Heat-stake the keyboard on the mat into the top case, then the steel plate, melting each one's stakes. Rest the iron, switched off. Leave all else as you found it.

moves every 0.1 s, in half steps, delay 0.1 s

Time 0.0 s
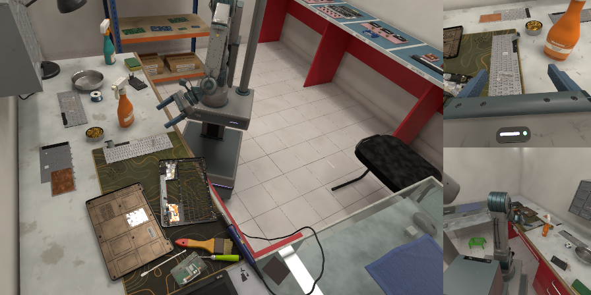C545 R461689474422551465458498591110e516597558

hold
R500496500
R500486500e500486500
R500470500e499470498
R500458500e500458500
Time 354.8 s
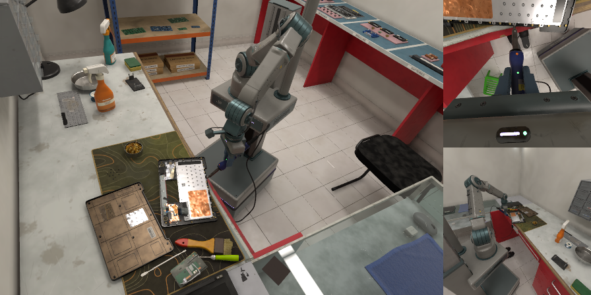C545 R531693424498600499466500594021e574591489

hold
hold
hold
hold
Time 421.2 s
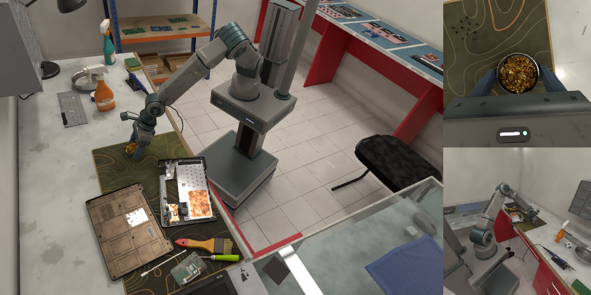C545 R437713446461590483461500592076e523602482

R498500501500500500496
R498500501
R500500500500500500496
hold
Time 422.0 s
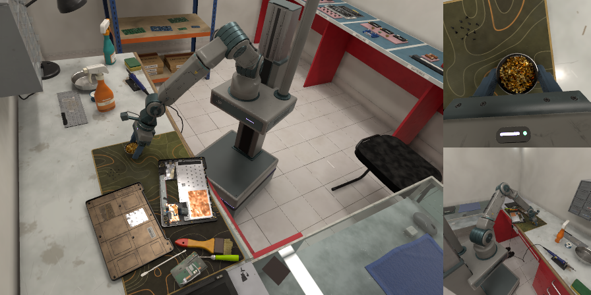C545 R437713446461590483461500592070e523602482

hold
R500490500
R498478501
R489466506
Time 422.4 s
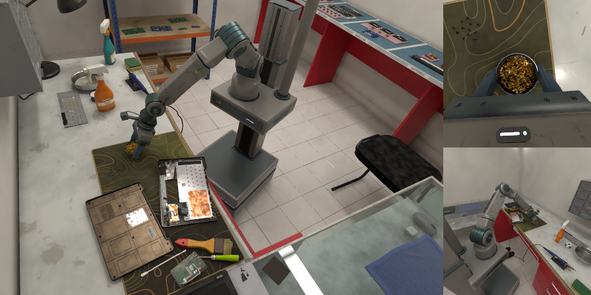C545 R437711446461590484461500592070e523601482

R476464512
R446474522
R422488531e441508522
R409498537e427518525
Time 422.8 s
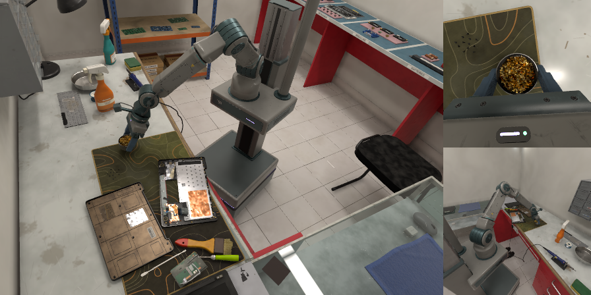C545 R426706450461591484461500592070e517601485

R406498539
R405500538
R405500538
R413504536
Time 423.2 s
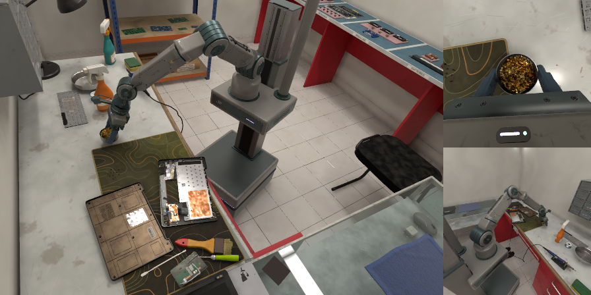C545 R406706459461591484461500592070e502608490

R426508529
R448516518
R469524512
R487526506
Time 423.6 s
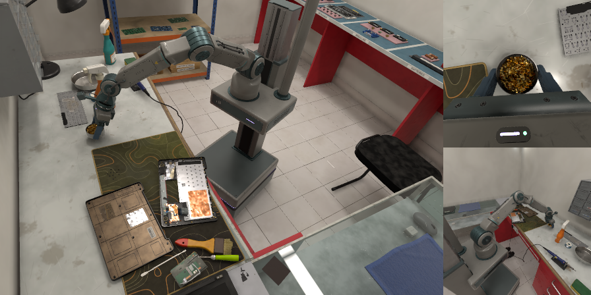C545 R394709463461591484461500592070e494614492

R496524501
R500518500
R500510500
hold
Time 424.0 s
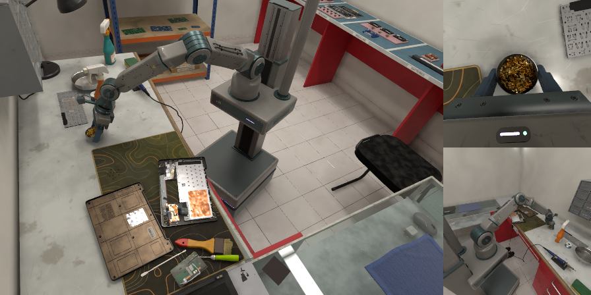C545 R393714463461591483461500592070e491618492

hold
hold
R500500503500500500521
hold
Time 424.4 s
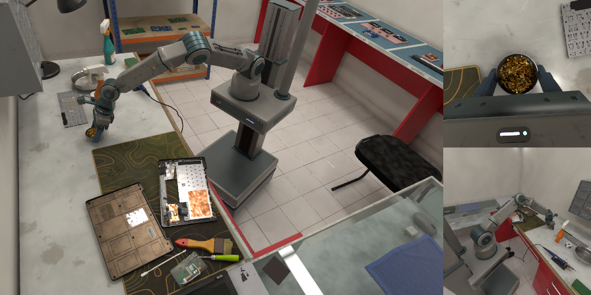C545 R393714463461591483461500592080e491618492

hold
hold
hold
hold
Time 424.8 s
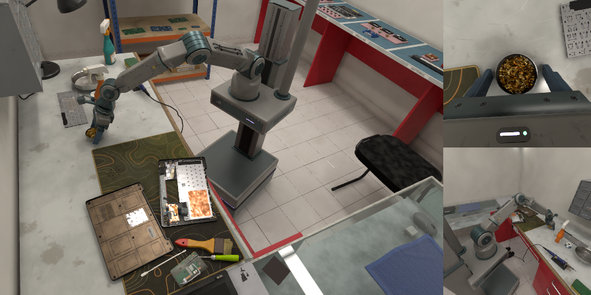C545 R393714464461591483461500592091e491618492

R503488500
R504476502500500500497
R508454504
R509436508500498500500
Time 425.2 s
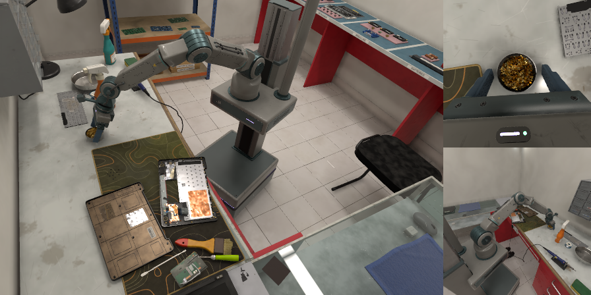C545 R394709464461591483461500592088e493614493

R514420514
R517412525500496500494
R521402537500492500500e530428540
R523394545500490500495e531424549
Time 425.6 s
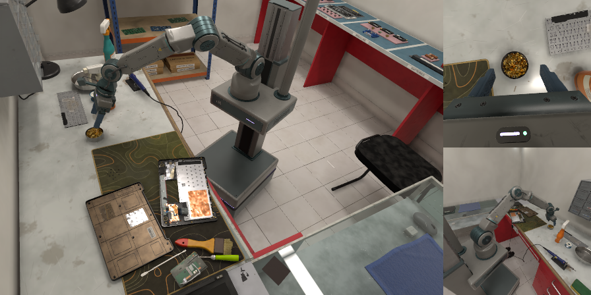C545 R397690469461590482457500590082e499601498

R523390551500490500500e536428551
R522392554502488499495
R519402559502488499500
R511412565500488500496
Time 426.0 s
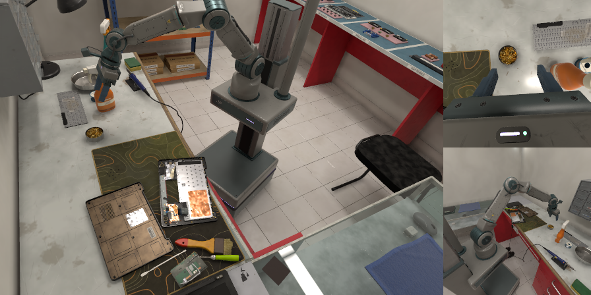C545 R402669479463591479451500587072e505590507

R501426571500488500500
R488440581500488500496
R477458590500486500500
R471470595500486500497
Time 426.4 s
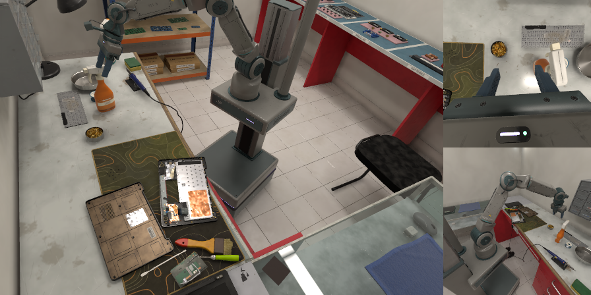C545 R401654495465590476443500582064e508582518

R469484589500486500500
R470494578502488499500
R479508550
R490520523500496500500
